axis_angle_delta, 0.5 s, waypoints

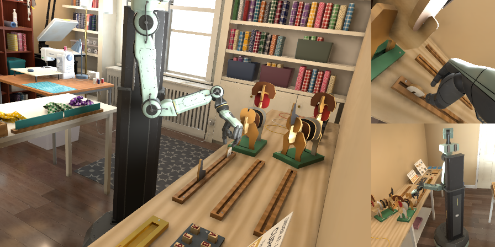R 186 459 97, 17 -13 -98, 66 76 1, 12, tips 20 34 149, 21 79 150, 8 52 89, -13 49 80. Base. Camera 1537 -10 632, -94 16 -31, 13 99 11

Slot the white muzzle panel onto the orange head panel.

position: 0.0 0.0 -1.3; rotation: 0.93 0.10 0.36 0.2; gripper: 0.7; thumb: 0.0 0.6 0.0; index: 0.0 -0.4 0.0; middle: 0.0 0.0 0.0; ring: 0.0 0.0 0.0
base: 0.0 0.0 0.0
